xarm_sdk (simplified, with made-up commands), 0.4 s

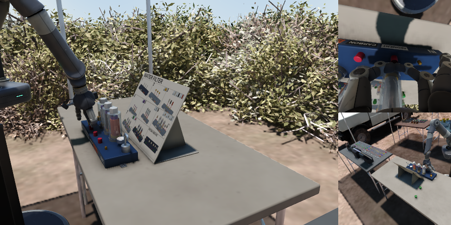R 429 254 66, 5 19 -98, -85 52 6, 0, tips 0 -10 156, 30 117 163, 0 7 159, -30 117 163. Base. Camera 1301 -676 518, -42 85 -31, 90 43 -2
arm.set_servo_cartesian([428.6, 254.3, 65.8, 176.6, 11.1, -122.1])
arm.set_gripper_position(0)
arm.move_thumb(0.0, -9.6, 156.2)
arm.move_index(30.3, 117.3, 163.2)
arm.move_middle(0.0, 6.5, 159.2)
arm.move_ring(-30.3, 117.3, 163.2)
base.move(0.0, 0.0, 0.0)

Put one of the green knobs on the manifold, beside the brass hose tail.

arm.set_servo_cartesian([428.7, 254.5, 72.6, 176.6, 11.1, -122.1])
arm.set_gripper_position(1)
arm.move_thumb(0.0, -6.5, 152.1)
arm.move_index(30.3, 114.5, 165.6)
arm.move_middle(0.0, -4.4, 149.1)
arm.move_ring(-30.3, 114.5, 165.6)
